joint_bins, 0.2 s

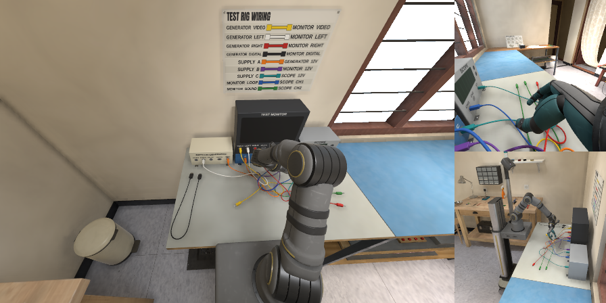R joints 18 31 20 112 104 -70 17, 474 -175 133, 53 -47 -71, -66 -75 0, 19, tips 13 17 105, 13 62 105, 5 36 62. Torso joints 563. Base. Head -3 45. Camera 21 154 718, 71 -4 -71, -5 -100 0

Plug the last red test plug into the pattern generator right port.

138 138 118 118 142 120 136 60 128 128 128 128 128 128 128 128 128 128 128 128 128 128 128
